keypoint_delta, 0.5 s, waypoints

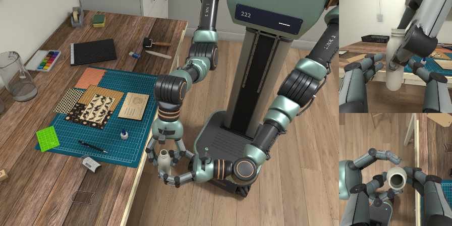R -13 691 417, -7 91 -40, -99 0 17, 32, tips 0 -24 145, 12 25 146, -12 26 146. L -12 711 416, -99 7 13, 13 0 99, 53, tips 0 36 145, 12 -34 147, -12 -34 147. Camera 833, 0 75 66, 100 0 0

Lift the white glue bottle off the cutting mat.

R500500500485499502514499498t500515495i500488497m500487496 L501500500497500482502500519t500490500i500510500m500510500
